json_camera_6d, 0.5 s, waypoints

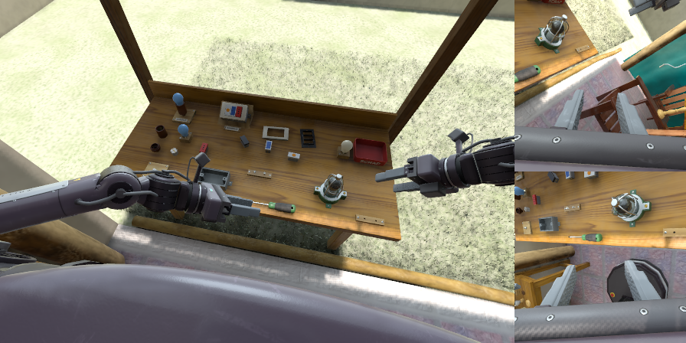R 333 28 599, -50 20 84, 83 38 40, 62. L -16 88 579, 88 22 42, 36 27 -89, 42. Base. Head 11 57. Camera 844, 0 -54 -84
{"right": {"position": [0.333, 0.028, 0.599], "rotation": [0.242, -0.901, 0.361, 0.834, 0.383, 0.397], "gripper": 0.062}, "left": {"position": [-0.016, 0.088, 0.579], "rotation": [0.309, -0.938, -0.159, 0.361, 0.270, -0.893], "gripper": 0.042}, "base": [0.000, 0.000, 0.000], "head": [0.200, 1.001]}

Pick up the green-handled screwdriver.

{"right": {"position": [0.277, 0.009, 0.664], "rotation": [0.203, -0.830, 0.520, 0.731, 0.482, 0.483], "gripper": 0.062}, "left": {"position": [-0.012, 0.091, 0.630], "rotation": [0.147, -0.967, 0.208, 0.610, -0.077, -0.789], "gripper": 0.042}, "base": [0.000, 0.000, 0.000], "head": [0.199, 1.001]}
